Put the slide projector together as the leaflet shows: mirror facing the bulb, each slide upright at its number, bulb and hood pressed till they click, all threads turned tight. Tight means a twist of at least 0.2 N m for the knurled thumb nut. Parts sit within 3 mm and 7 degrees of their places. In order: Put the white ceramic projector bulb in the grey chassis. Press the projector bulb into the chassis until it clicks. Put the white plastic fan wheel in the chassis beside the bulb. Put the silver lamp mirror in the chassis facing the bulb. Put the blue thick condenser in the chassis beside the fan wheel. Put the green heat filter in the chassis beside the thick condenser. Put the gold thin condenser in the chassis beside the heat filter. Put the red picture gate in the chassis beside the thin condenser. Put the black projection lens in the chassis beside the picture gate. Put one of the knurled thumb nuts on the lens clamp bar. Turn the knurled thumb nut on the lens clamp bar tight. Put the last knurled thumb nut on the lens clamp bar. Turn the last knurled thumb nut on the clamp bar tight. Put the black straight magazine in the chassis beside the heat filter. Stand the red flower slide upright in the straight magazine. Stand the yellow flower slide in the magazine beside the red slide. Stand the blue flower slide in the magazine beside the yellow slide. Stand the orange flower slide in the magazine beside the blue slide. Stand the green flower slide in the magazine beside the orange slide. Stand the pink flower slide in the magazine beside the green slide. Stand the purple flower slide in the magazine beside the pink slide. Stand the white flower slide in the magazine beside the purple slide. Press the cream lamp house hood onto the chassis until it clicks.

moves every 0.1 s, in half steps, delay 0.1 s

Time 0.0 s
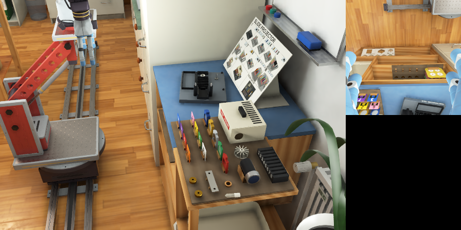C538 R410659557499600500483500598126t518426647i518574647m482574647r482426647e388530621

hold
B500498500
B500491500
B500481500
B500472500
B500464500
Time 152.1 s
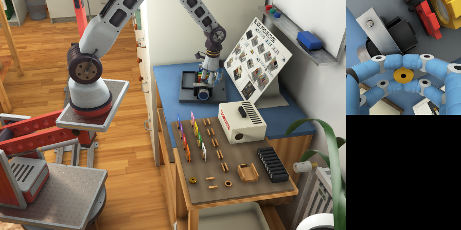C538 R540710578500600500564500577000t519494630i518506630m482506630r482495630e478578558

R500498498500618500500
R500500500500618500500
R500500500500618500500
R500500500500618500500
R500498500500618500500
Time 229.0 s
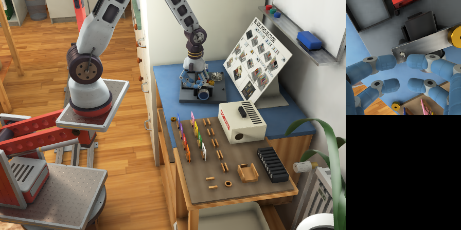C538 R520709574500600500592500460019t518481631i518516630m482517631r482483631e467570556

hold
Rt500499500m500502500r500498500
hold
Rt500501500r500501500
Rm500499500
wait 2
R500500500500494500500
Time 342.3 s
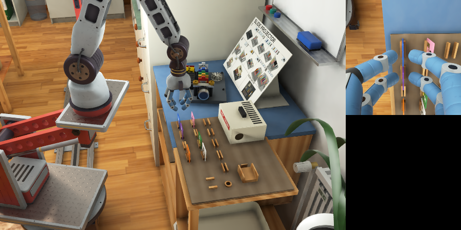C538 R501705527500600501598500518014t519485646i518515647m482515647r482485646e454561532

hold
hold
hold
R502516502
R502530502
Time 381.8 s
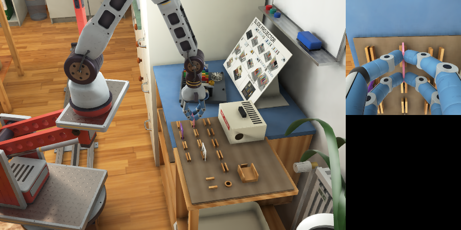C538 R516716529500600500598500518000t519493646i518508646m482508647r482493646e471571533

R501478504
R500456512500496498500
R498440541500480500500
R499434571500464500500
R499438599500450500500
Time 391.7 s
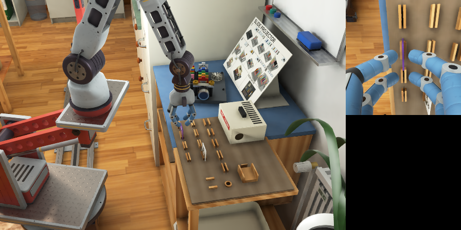C538 R504710511500600500598500518014t519485647i518515647m482515647r482485647e461566523

R500530500
R498524500
R500514500
hold
hold
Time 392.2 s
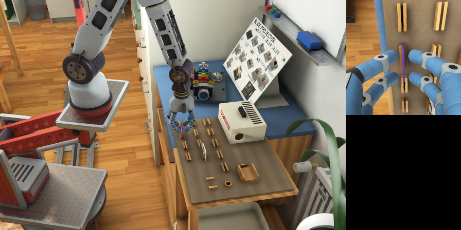C538 R504716511500600500599500517014t519485647i518515647m482515647r482485647e465568522

Rt500502500i500498500m500497500r500502500
Rt500505500i500495500m500494500r500506500
Rt500505500m500494500
Rt500505500i500495500m500494500r500506500
Rt500505500i500495500m500494500r500506500
Rt500505500i500495500m500494500r500505500
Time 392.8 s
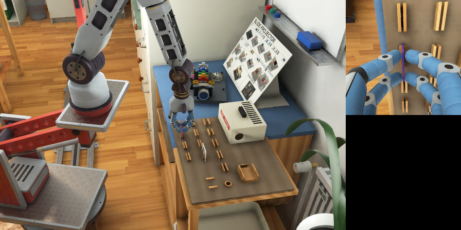C538 R504716511500600500599500517002t519492647i518509647m482509648r482492647e465568522

Rt500501500i500497500m500498499r500501499
Rt500504498i500495497m500493496r500507497
Rt500506496i500491495m500489494r500511494
hold
Rm500490496r500510496
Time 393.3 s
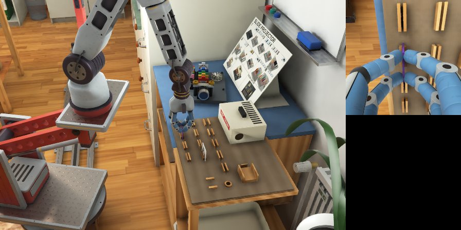C538 R504716511500600500599500517000t519493646i518508646m482507647r482493647e465568522

Rr500509496
Ri500493497
R500496500
R501478504500498500500
R502458512500494500500
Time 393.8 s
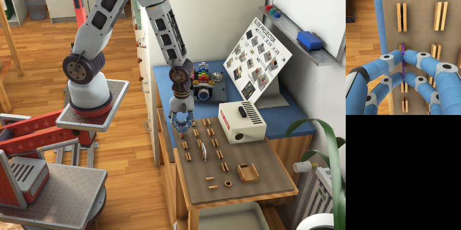C538 R504714511500600500598500518000t519493646i518508646m482507647r482493647e463567523

R506446542500482500500
R509444573500468500500
R512450601500456500500
R512460618500450500500
R513464625500448500500
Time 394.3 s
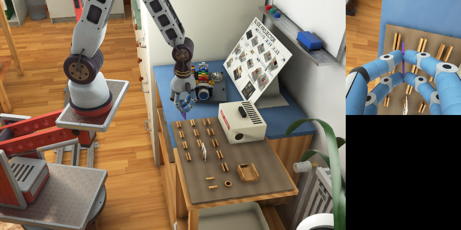C538 R507701532501600499588500547000t519493646i518508646m482507647r482493647e453561535

R513464625502448500500
R515464625502448502500
R515464625502446502500
R515464625502446500500
R515464625502446500500
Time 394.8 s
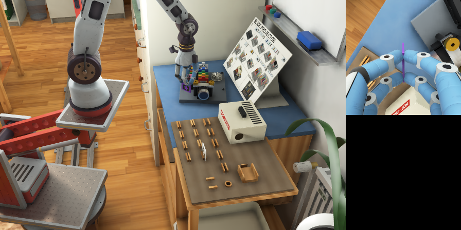C538 R510692562500600499559500580000t519493646i518508646m482507647r482493647e449560545

R515464625502448500500
R515466623502448502500
R512482618502450502500
R512504603502456500500
R508534566502472500500
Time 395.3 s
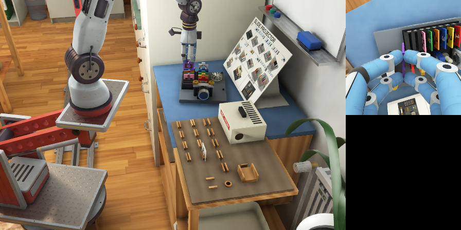C538 R515685597500600500512500599000t519493646i518508646m482507647r482493647e451563560

R505560530502488500500
R501568508502496500500
R500562500
R500546498
R500530500
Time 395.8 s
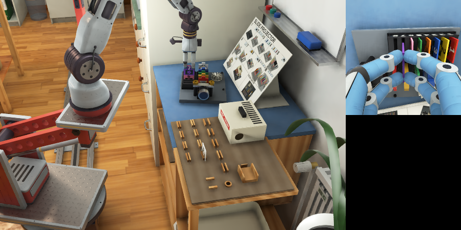C538 R515699601500600500506500600000t519493646i518508646m482507647r482493647e459568566

R500516500
R500512500
R500508500
hold
hold
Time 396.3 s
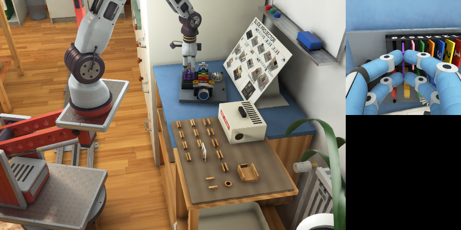C538 R515703601500600501506499600000t519493646i518508646m482507647r482493647e461570568

hold
R498500498501498496500
R494502499502496488500
R492504499501494482500
R492506501501496482500
R494508501500500488500
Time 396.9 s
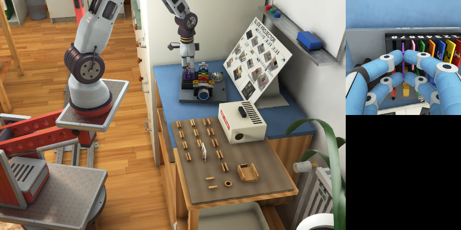C538 R514704601508600502503498600000t519493646i518508646m482507647r482493647e459569567

R496510501
R498508498
R496504499
R496502501
R498502500500500502500
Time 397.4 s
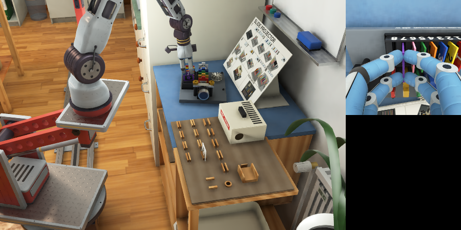C538 R513706601513599502503498600000t519493646i518508646m482507647r482493647e458568568

R504502499501500508500
R510504498500500516500
R512506500501500520500
R508508501502500516500
R506510499501500508500
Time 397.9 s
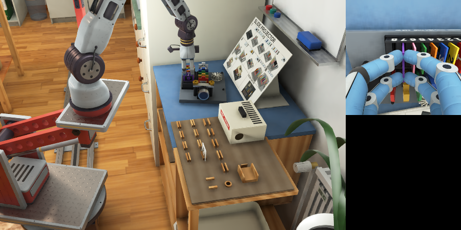C538 R514707601504600502504498600000t519493646i518508646m482507647r482493647e462570568

R504510499503500504500
R502510498504500501500
R501510496506500499500
R499510496
R500510498502500500500
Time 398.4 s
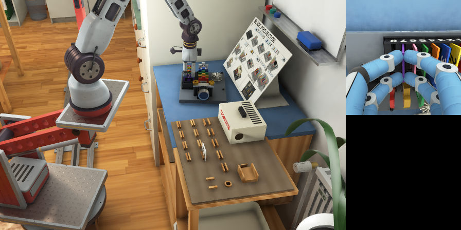C538 R515709600500600506504494600000t519493646i518508646m482507647r482493647e465572568

R500508500502500500500
R500506500
Rt500504499i500492497r500510496
hold
hold
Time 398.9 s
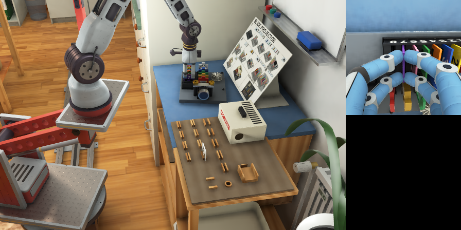C538 R515711600500600507504493600000t519493646i518508646m482507647r482493647e466573568

Rt500502499i500496499m500495498r500505498
Rt500500499i500499500m500499500r500501500
Rt500499500i500501500m500501500r500499500
hold
Rt500499500i500501500m500501500r500499500
Rt500498500r500499500
Rt500495500i500505500m500505500r500495500
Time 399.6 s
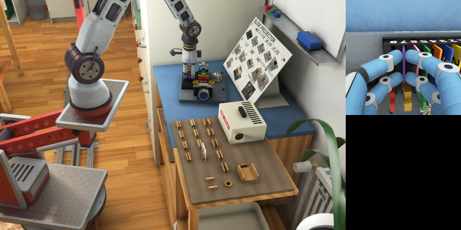C538 R515711600500600507504493600003t519492646i518510647m482509647r482491647e466573568

Rt500494500i500507499m500508499r500494499
Ri500505500m500508499r500495500
Ri500505500m500508499r500497500
hold
Ri500505501m500506501
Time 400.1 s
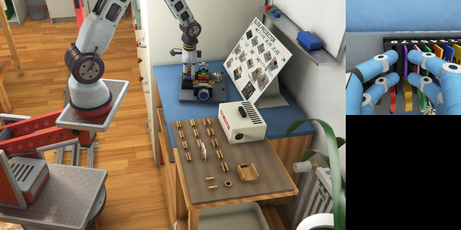C538 R515711600500600507504493600013t519486646i518514646m482514645r482486647e466573568

Rm500506502
Ri500505502m500506503
R500500500
R502500498i500505502
R502498498i500505502m500505503
R500494498
R500480498
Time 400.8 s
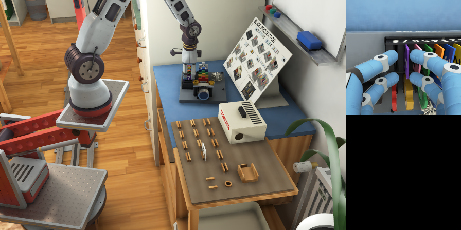C538 R515710599500600507504493600017t519485646i518518647m482518647r482485647e465572567

R500462498i500501500m500502501
R501444492500502500500i500497499m500497499
R501432482500506500500i500495499m500496499
R505440451498516500500
R508468410498530500500m500498499
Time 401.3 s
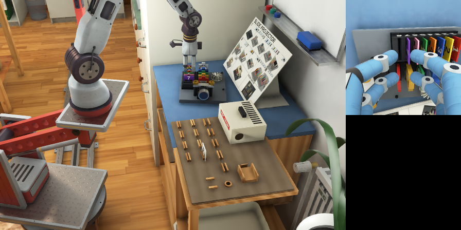C538 R515697596500600507507493600016t519485646i518517647m482517647r482485647e459567563

R510492381498540500500
R513504371498542500500
R512508369496544501500
R512512367496544503500
R512510367496544503500
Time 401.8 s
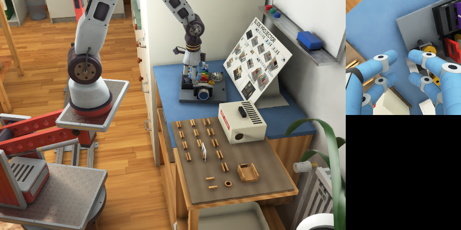C538 R518696564502600505543495590014t519485646i518515647m482515647r482485647e456563548

R512512367496544501500
R512510367496544501500
R512510367496544501500
R514510366496544501500
R514512366496544501500
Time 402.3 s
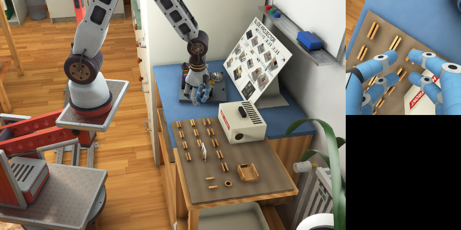C538 R521699528502600502575497566014t519485646i518515647m482515647r482485647e459563534

R514512366496544503500
R514510366498544502500
R513510371498544502500
R511512377496542503500
R509518403496532501500
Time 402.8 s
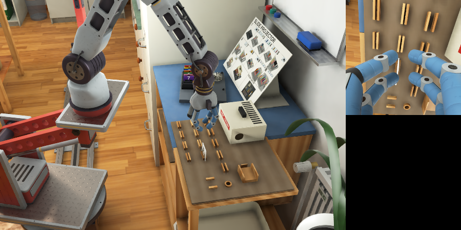C538 R524702489500600501597500526014t519485646i518515647m482515647r482485647e465570514

R507526442498518500500
R504524475498508500500
R501514492
hold
hold
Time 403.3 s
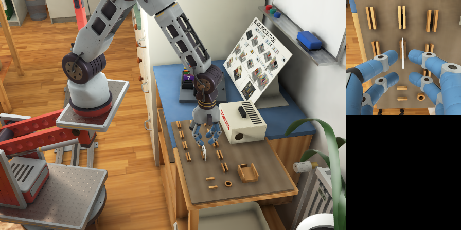C538 R525706481500600500598500517014t519485646i518515647m482515647r482485647e468573509

R500516502
R500530500
R500536500
R498534500
R498530500
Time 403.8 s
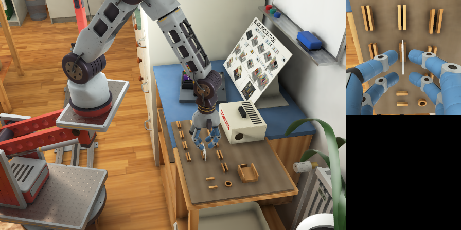C538 R525712481500600500598500518014t519485646i518515647m482515647r482485647e471576508

R498524500
R500512500
hold
hold
Rt500501500i500498500m500498500r500502500
Rt500504500i500495500m500495500r500505500
